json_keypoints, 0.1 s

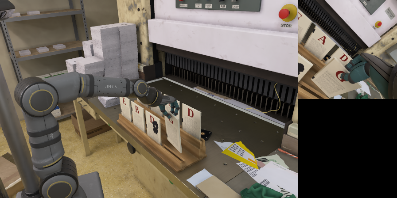R 487 161 1103, 22 8 -97, 96 16 23, 2, tips 13 31 104, 17 46 105, 3 45 105. Base. Camera 168 -609 1565, 26 87 -42, 95 -32 -6
{"arm": {"points": [460.2, 151.6, 1219.7, 476.3, 159.5, 1100.5, 497.5, 163.0, 1105.7], "thumb": [12.9, 30.8, 104.3], "index": [17.2, 45.5, 105.3], "middle": [3.2, 45.4, 104.9]}, "base": [0.0, 0.0, 0.000]}

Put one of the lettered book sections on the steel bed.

{"arm": {"points": [456.6, 135.6, 1235.0, 476.9, 148.8, 1117.0, 496.2, 146.9, 1121.8], "thumb": [13.8, 38.0, 101.9], "index": [16.9, 40.3, 103.4], "middle": [3.4, 42.5, 103.5]}}
